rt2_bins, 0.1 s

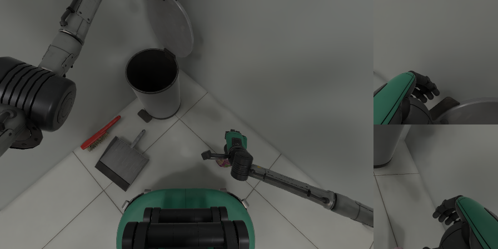R 403 -178 303, -6 -7 -100, 98 -19 -5, 56, tips 15 11 124, 21 82 125, 4 82 125, -12 83 122, -27 85 109. L 866 49 612, 40 -21 -89, -66 61 -44, 45, tips 15 -17 124, 21 -77 125, 4 -77 125, -12 -77 122, -27 -80 109. Camera 287 -1 959, 31 -1 -95, -1 -100 1

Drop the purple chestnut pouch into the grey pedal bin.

0 123 126 116 128 128 128 106 128 128 128 128 128 128 128 128 128 128 128 128 128 128 128 128 128 128 128 128 128 135 128 128 128 128 128 128 128 128 128 128 128 128 128 128 128
